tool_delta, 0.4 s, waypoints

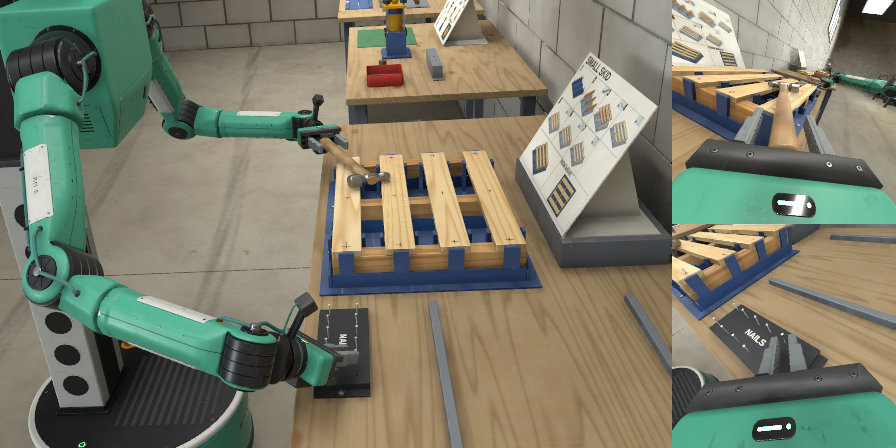R -26 704 938, 64 47 61, 70 0 -72, 14. L -49 649 1754, 37 -3 -93, -93 -6 -37, 60. Base. Camera 749, -3 45 89, 100 6 0

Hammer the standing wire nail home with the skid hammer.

R500500500500500500500 L497500518500500500500 B500500500
